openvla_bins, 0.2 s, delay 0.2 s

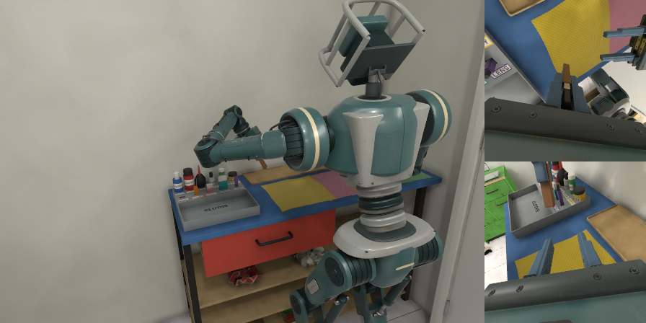R 210 9 1428, -88 45 18, -1 -39 92, 40. L 70 -20 1395, 52 82 25, 81 -37 -46, 11. Base. Camera 685, -6 -93 -37

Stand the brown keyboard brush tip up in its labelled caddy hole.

134 130 129 130 130 110 93 114 130 122 135 143 145 21 128 128 128
